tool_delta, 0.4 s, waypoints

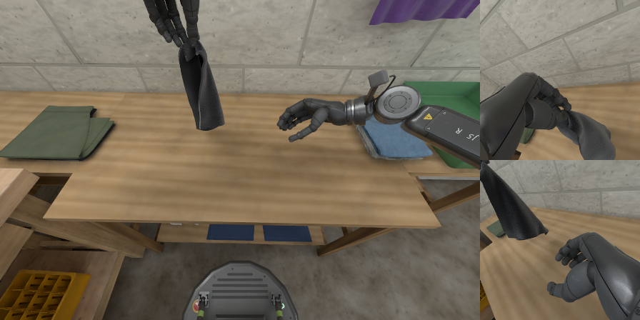R 127 333 339, -76 57 -31, -38 0 92, 40, tips 15 19 125, 21 74 126, 4 74 126, -13 75 122, -27 77 109. L -98 141 405, 0 97 26, 51 22 -83, 0, tips 14 -41 125, 26 -49 125, 3 -52 127, -13 -47 122, -28 -49 109. Base. Head 0 46. Camera 1270, 0 81 59, 100 0 0

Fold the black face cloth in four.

R500500500500500500501t500500500i500500500m500500500r500500500l500500500 L500500500t505469485i494512495m502510495r500500500l500500500 B500500500 E499500
